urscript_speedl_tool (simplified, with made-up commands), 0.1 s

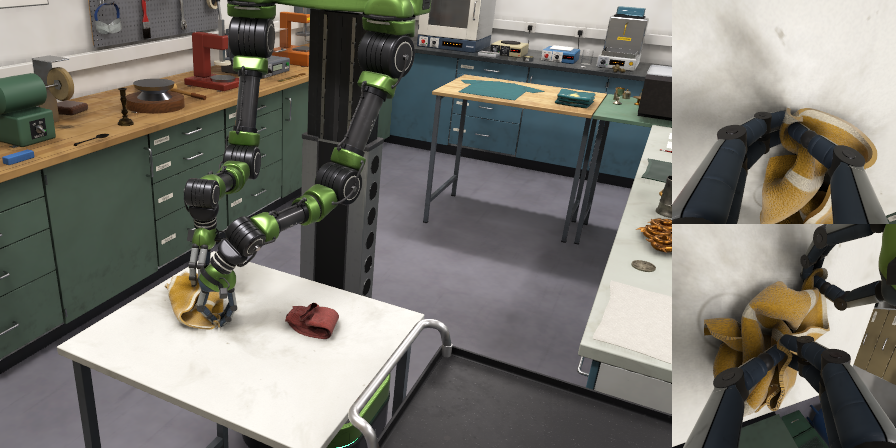R -326 855 1510, -7 85 -52, -12 -52 -85, 0, tips 0 -7 146, 12 5 147, -12 5 148. L -258 903 1406, 0 100 0, -97 0 -26, 0, tips 0 12 144, 12 -4 146, -12 -4 146. Base. Camera 1045, 2 41 91, 100 -4 0

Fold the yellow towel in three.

right: speedl(in_tool([-0.036, 0.071, -0.054, -0.21, -0.19, 0.68]), a=5)
right: rq_move(255)
right: set_thumb([0.000, 0.000, 0.000])
right: set_index([0.000, 0.000, 0.000])
right: set_middle([0.000, 0.000, 0.000])
left: speedl(in_tool([0.038, -0.002, -0.102, -0.03, 0.04, 0.22]), a=5)
left: rq_move(255)
left: set_thumb([0.000, 0.000, 0.000])
left: set_index([0.000, 0.000, 0.000])
left: set_middle([0.000, 0.000, 0.000])
set_base([0.000, 0.000, 0.00])
